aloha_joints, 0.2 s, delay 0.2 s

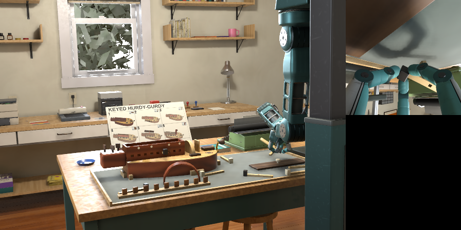R joints 18 -1 108 -36 -104 -26, 420 -221 57, 48 -48 -74, 88 28 39, 15, tips 0 -15 151, 16 9 152, -13 8 151. Torso joints 683. Base. Camera -971 1074 503, 88 -46 -14, -47 -88 -3
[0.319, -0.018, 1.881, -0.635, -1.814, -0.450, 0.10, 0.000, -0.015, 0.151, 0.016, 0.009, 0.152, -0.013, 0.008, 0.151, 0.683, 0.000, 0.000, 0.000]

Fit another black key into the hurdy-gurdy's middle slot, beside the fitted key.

[0.461, -0.030, 1.960, -0.132, -1.837, -0.102, 0.00, 0.000, -0.008, 0.148, 0.002, 0.002, 0.145, -0.001, 0.003, 0.145, 0.683, 0.000, 0.000, 0.000]
